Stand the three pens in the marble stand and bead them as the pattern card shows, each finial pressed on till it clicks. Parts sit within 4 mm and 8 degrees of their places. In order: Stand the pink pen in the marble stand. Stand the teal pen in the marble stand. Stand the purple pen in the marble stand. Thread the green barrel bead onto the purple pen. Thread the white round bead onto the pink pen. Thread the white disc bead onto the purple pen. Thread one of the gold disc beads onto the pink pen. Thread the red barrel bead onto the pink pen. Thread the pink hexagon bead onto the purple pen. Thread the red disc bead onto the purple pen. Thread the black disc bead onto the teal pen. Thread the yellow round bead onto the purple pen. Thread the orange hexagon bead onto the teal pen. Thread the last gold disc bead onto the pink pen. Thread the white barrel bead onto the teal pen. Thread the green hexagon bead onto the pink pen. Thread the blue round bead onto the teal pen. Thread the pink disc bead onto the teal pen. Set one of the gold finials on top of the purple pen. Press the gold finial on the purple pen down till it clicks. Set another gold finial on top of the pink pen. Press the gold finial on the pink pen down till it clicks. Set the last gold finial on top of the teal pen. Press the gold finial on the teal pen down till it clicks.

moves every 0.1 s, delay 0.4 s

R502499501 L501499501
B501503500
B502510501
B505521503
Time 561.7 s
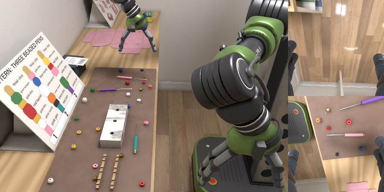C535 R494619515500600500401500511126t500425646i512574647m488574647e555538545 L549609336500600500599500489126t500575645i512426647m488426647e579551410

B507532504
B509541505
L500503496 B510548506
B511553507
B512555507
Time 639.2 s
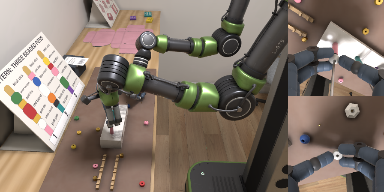C535 R495657476498600493537507593007t500488629i512512631m488511631e588611512 L473640418499600501460499591007t500512630i512488632m488488631e564607404

R480427472503511498500 L490468493
R480431467502512499500 L482480487500499499500
R478442462501512500500 L473500482500491499500
R477457459501512500500 L468517479500482499500
R478479461500510500500 L466530477499473499500
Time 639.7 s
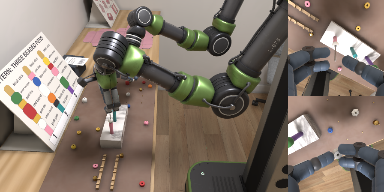C535 R488630469500600499546501589005t500489629i512511630m488511630e575608508 L472624418499600501460499591019t500518630i512483631m488483631e559605404

R481497466499508500500 L466533477498469500500
R488510477499505501500 L472525481498475501500
R494516488 L479514487499484502500
R499512496 L489505493
R501507500 L496501497500497501500
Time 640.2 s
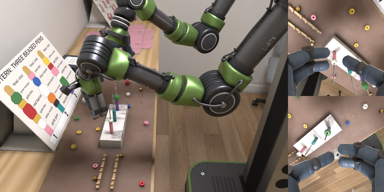C535 R478611452501600500560499580005t500489629i512511630m488510630e558599495 L459629409502600500438501579019t500519630i512482631m488483631e551601401

R501502501
hold
hold
R501500501500501500500
hold
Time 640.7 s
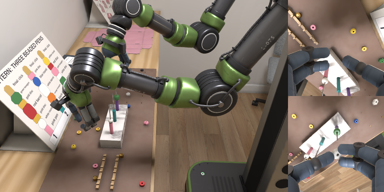C535 R477616449500600500562500578005t500489629i512511630m488510630e558599495 L454633405501600500428500569019t500519630i512482631m488483631e549600401

R500501501503500497500 L501499501
R499504502510500492500
R497508503517500486500
R496512503522500482500
R497514503520500483500
R498514502
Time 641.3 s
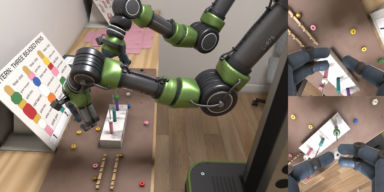C535 R476616449501600501562498578005t500489629i512511630m488510630e558599494 L454633405500600500428500569019t500519630i512482631m488483631e549600401

R501512502
R502510502
R502507502500500500500
hold
hold
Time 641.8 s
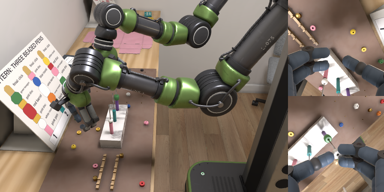C535 R475622450521594525559467574005t500489629i512511630m488510630e548589487 L454633405500600500428500569019t500519630i512482631m488483631e549600401

R500500500
hold
hold
hold
hold
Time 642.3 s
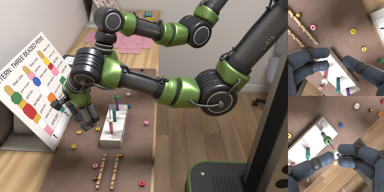C535 R475624450522594526559466574005t500489629i512511630m488510630e548590487 L454633405500600500428500569019t500519630i512482631m488483631e549600401

hold
R502499502i500497498
hold
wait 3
R501505501
R501511501
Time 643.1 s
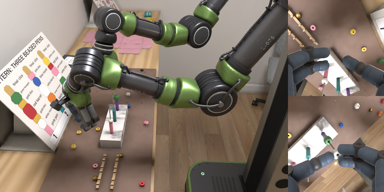C535 R475624450521594526559466574005t500489629i512511630m488510630e548590487 L454633405500600500428500569019t500519630i512482631m488483631e549600401

R501521501
R501528501
R501528501
R501523501
R501513501
L501499501
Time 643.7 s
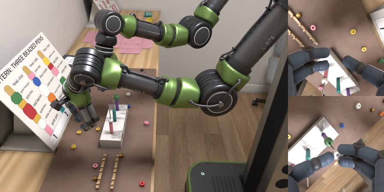C535 R475627450521594526559466574005t500489629i512511630m488510630e549590487 L454633405500600500428500569019t500519630i512482631m488483631e549600401

hold
hold
hold
Ri500499499 L501492501
R501498501t500500501i500499500m500499500 L500484503
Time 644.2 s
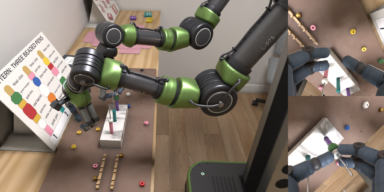C535 R475636450522594526559466574005t500489629i512511630m488510630e550592488 L454633405500600500428500569019t500519630i512482631m488483631e549600401

R501491501t500498500i500502500m500502500 L496478509500499500500
R501481501t500497500i500503500m500503500 L492478518500498501500
R501465501t500496500i500504500m500505500 L486488530501496501500
R500454503t500493500i500507500m500508500 L481503539502494502500
R498453511t500493500i500506500 L478524544502491502500
R497461522m500505500 L478542545502490503500
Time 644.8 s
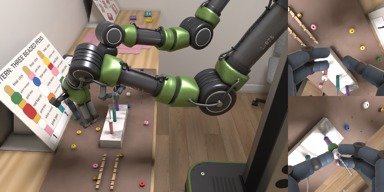C535 R475635450522594526559466574006t500488629i512511630m488511631e550592488 L453629406500600500428500569019t500519630i512482631m488483631e548599401

R497477541498501501500 L482557540502490504500
R498492558495502502500 L487561532502491504500
R502509572492503504500i500501500 L493553520
R507521578490505505500 L498539510501496503500
R512531578490506507500 L501523504
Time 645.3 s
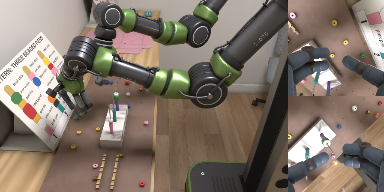C535 R475620453521594526559467574022t500480629i512519630m488519630e547589488 L445632420499600502422498562019t500519630i512482631m488483631e544597406

R516537576490507509500
R518542573490507511500
R519546569491508511500
R517551561492508511500
R513553550494507510500
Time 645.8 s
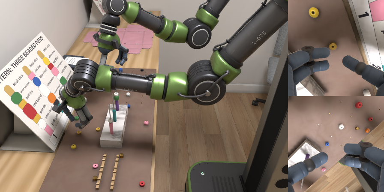C535 R475625483516598513565480573024t500479629i512520630m488520631e558601507 L441653429495600504417493555019t500519630i512482631m488483631e546598409

R509548532497505508500
R505537517499503505500
R502522506
R501510501
hold
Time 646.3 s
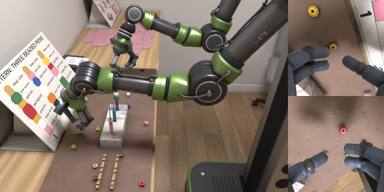C535 R480642506503600500573498568024t500479629i512520630m488520631e575608516 L442653429494600504417493555019t500519630i512482631m488483631e546598409

hold
L501499500
R501499500
hold
hold
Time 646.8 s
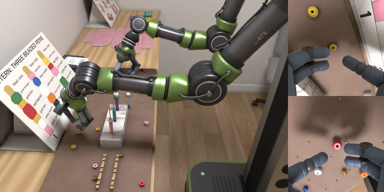C535 R481652511499600499575501566024t500479629i512520630m488520631e581610517 L441653429494600504417493555019t500519630i512482631m488483631e546598409

R500499499
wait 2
R501506499 L501506500
R501513499499500500500 L501513500
R501521499 L501521500500501500500
R501525499 L501524500
R501523500 L501523499
R501518500 L501518499
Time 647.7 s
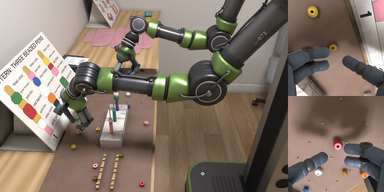C535 R481654510499600499575502566024t500479629i512520630m488520631e581610516 L441655429494600504417493555019t500519630i512482631m488483631e546598409

R501510500 L501510499
L501504500
hold
hold
R501500500
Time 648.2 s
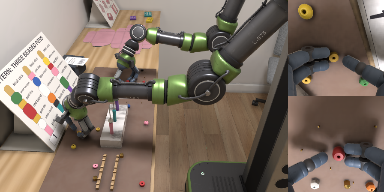C535 R481662510499600498575502566024t500479629i512520630m488520631e581610516 L441663429494600504417493556019t500519630i512482631m488483631e545597409

hold
Lt500494499i500505500m500505500
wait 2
Lt500495500i500505500m500505500
Lt500495500i500505500m500505500
Lt500501500i500500501m500505500
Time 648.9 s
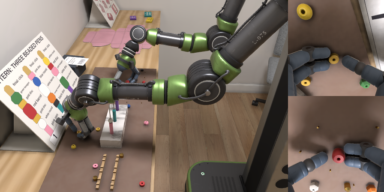C535 R481663510499600498575502566024t500479629i512520630m488520631e581610516 L441663428494600504417493556015t500516630i512484630m488485630e545597409

Li500499500m500505500
Lm500506499
Lm500506500
Lt500497499i500502499m500501499
hold
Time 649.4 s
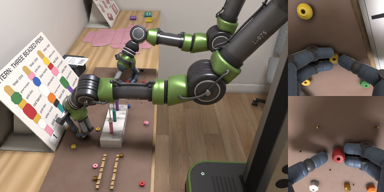C535 R481663510499600498575502566024t500479629i512520630m488520631e581610516 L441663429494600504417493556007t500513630i512488631m488489631e545597409

Li500503499
Lm500500499
hold
hold
Rt500504500i500495500m500495500 L501493500
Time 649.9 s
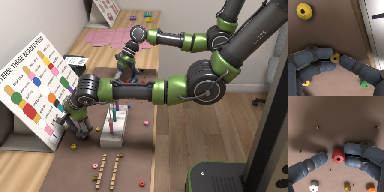C535 R481663510499600498575502566024t500479629i512520630m488520631e581610516 L441663429494600504417493556006t500513629i512487631m488492631e545597409

L501484500
Rt500504500i500495500m500495500 L504468499500501500500
Rt500504500i500495500m500495500 L508455497501503499500
Rt500504500i500495500m500495500 L515441494501508498500
Rt500504500i500495500m500495500 L522432492502512497500
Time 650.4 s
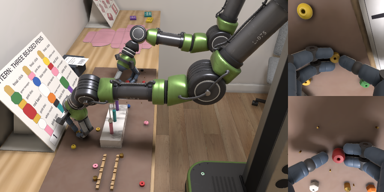C535 R481663510499600498575502566019t500482629i512517630m488517631e581610516 L441662429494600504417493556006t500513629i512488631m488492630e545597409

Rt500500501i500499500m500499500 L529427490501517497500t500498499i500503498
Rt500502499i500499499m500499499 L533426490501520497500m500501500
Rt500503498 L538428489499523498500t500498499i500502500
Rt500504498i500497499m500497499 L541431489498524498500i500501500
Rm500497499 L539447489497520499500t500496501i500503501m500503500
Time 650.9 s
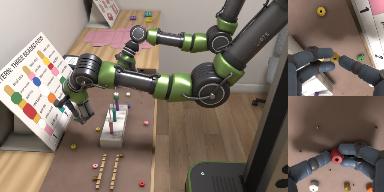C535 R481663510499600498575502566011t500485630i512512631m488512631e581610516 L447639427497600506424494565004t500512629i512489630m488492630e548599407

L526468493498513499500i500504501
Lt500497501i500504501
L504496499t500499500i500501500
Lt500498499i500501499m500502500
Lt500498499i500501499
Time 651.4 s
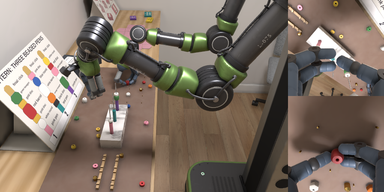C535 R481663510499600498575502566010t500486629i512512631m488512631e581610516 L462615423499600504445496583000t500508629i512493630m488495630e549600405

L501497500
L501490500t500503500i500497500m500497500
L499483502500501501500t500509500i500491500m500490500
L494480509499504500500t500512501i500488501m500488500
L489484515498508500500m500489501
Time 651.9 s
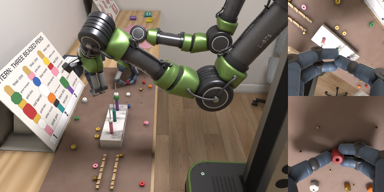C535 R481663510499600498575502566010t500486629i512512631m488512631e581610516 L463614423500600504447497584000t500506629i512495630m488496630e549600405

L484497521497514499500m500494500
L482515521496520499500t500502500m500497500
L485538514497528499500
L492556504498534499500
L501570493501539500500
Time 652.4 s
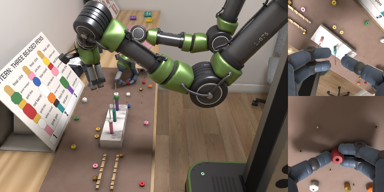C535 R481663510499600498575502566010t500486629i512512631m488512631e581610516 L460609426500600502453498588018t500518630i512483631m488484631e543596407

L507576486504540500500
L511577484507537501500
L512571485508531501500
L509556490506521501500
L506538495504512501500
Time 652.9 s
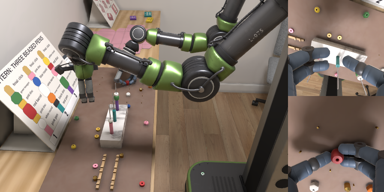C535 R481663510499600498575502566010t500486629i512512631m488512631e581610516 L456630428502600500498501600019t500519630i512482631m488483631e540594407

L503520498
hold
hold
hold
L501505501
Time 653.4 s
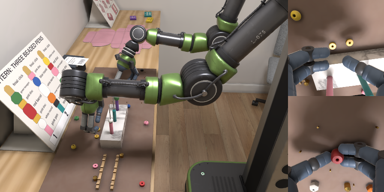C535 R481663510499600498575502566010t500486629i512512631m488512631e581610516 L459652424502600507527493596019t500519630i512482631m488483631e540594404

L500512501499501500500
L500521501
L500525500
L501523500
L501517500
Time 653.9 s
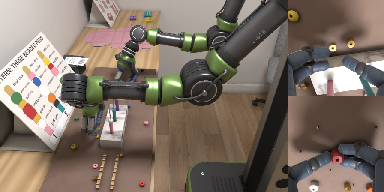C535 R481663510499600498575502566010t500486629i512512631m488512631e581610516 L459655424502600507528493596019t500519630i512482631m488483631e540594404

L501509500
L501504500
hold
hold
Lt500496500i500504500m500504500
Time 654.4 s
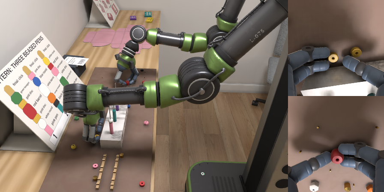C535 R481663510499600498575502566010t500486629i512512631m488512631e581610516 L459663424502600506528493596019t500519630i512482631m488483631e538592404

Lt500495500i500505500m500505500
Lt500495500i500505500m500505500
Lt500495500i500505500m500505500
Lt500495500i500505500m500505500
Lt500497500i500502500m500505500
Lt500498499i500501499m500501499
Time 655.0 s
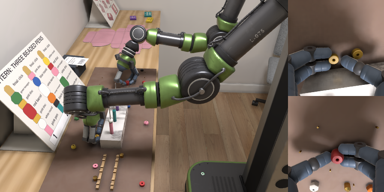C535 R481663510499600498575502566010t500486629i512512631m488512631e581610516 L459663424502600506528494596011t500514630i512486631m488487630e538592404

Lt500498498
hold
Li500502499
hold
hold
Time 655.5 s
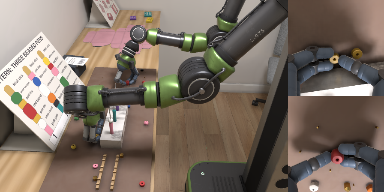C535 R481663510499600498575502566010t500486629i512512631m488512631e581610516 L459663424502600506528494596007t500512630i512488631m488489631e538592404

L501493500
L500484500
L497470502500498500500
L494457503499495500500
L493442504497489500500
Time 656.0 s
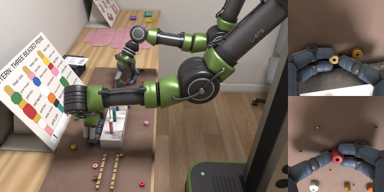C535 R481663510499600498575502566010t500486629i512512631m488512631e581610516 L459663424502600506528494596007t500512629i512488631m488488631e538592404

L495431503495483500500
L500424502494477500500
L506422500494473500500
L515424496495470500500
L524429494497470500500
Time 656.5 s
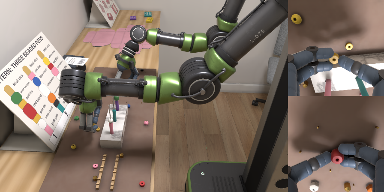C535 R481663510499600498575502566010t500486629i512512631m488512631e581610516 L457645425502600504519496598007t500512629i512488631m488488631e539593405

L532442491499472500500
L537459489501476500500
Rt500502499i500497497m500497498 L538481488502481500500
L534499489502485501500
L525512492
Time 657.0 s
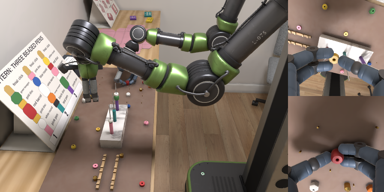C535 R481663510499600498575502566010t500486629i512512631m488512631e581610516 L462616423501600498480502598007t500512629i512488631m488488631e544597406

L515516495500495500500
L507513498
hold
hold
hold
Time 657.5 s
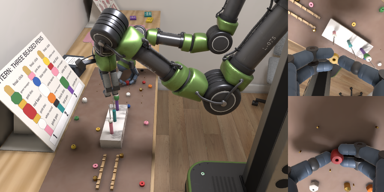C535 R481663510499600498575502566010t500485629i512512630m488512631e581610516 L474614420500600500460500592007t500512629i512488631m488488631e555603404

hold
L498506499
L495514499
L495520498
Ri500498499 L496520499
L499517499
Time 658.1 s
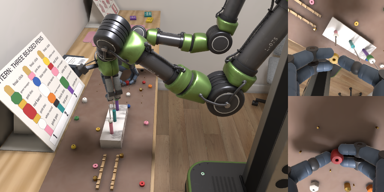C535 R481663510499600498575502566010t500485629i512512630m488512631e581610516 L475616419500600500460500592007t500512629i512488631m488488631e556604404

L500513500
L501508500
hold
hold
hold
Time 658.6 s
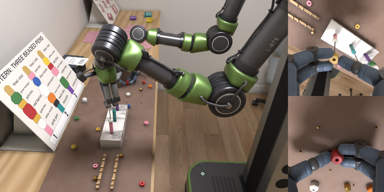C535 R481663510499600498575502566010t500485629i512512630m488512631e581610516 L473623419501600500460500592007t500512629i512488631m488488631e558604404

L502491500
L503482501
L505475502
L507474504
L506481504
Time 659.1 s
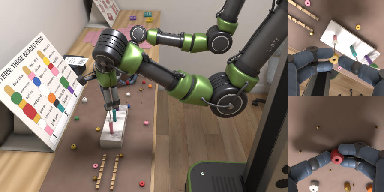C535 R481663510499600498575502566010t500485629i512512630m488512631e581610516 L473624419501600500460500592007t500512629i512488631m488488631e558605404

hold
L502496501
hold
hold
L498506498495500497500t500499500i500502498m500502498
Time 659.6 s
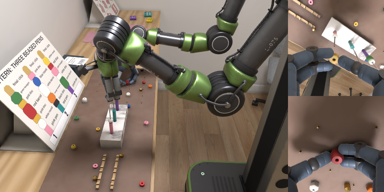C535 R481663510499600498575502566010t500485629i512512630m488512631e581610516 L475616420500600500460500592007t500512629i512488631m488488631e556604404

L496513497490500495500
L495518497489500495500
L497519498492500497500
L499517499
L501513499
L501508499
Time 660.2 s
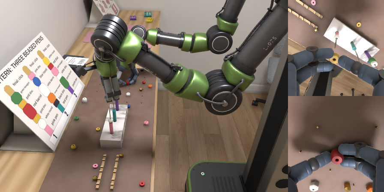C535 R481663510499600498575502566010t500485629i512512630m488512631e581610516 L474619419505600492460509591007t500512630i512488630m488489630e554603406

hold
hold
hold
hold
L502490500
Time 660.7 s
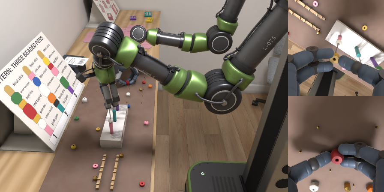C535 R481663510499600498575502566010t500485629i512512630m488512631e581610516 L473624419506599489460513591007t500512630i512488630m488489629e555603406

L503482501m500501500
L505475503
L507475505
L506481504
hold
hold
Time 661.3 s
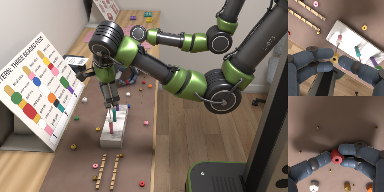C535 R481663510499600498575502566010t500485629i512512630m488512631e581610516 L473622419506599489460513591007t500512630i512488630m488489630e555603406

hold
hold
L498506498
L496513496
Ri500498500 L495518496
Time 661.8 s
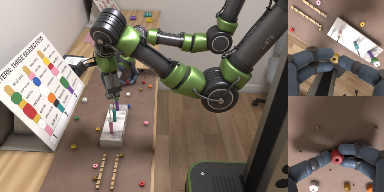C535 R481663510499600498575502566010t500485629i512512630m488512631e581610516 L475616420506599489460513591006t500512630i512488630m488489630e553602407

L496519497
L498516498
L500513499
hold
hold
L501501500
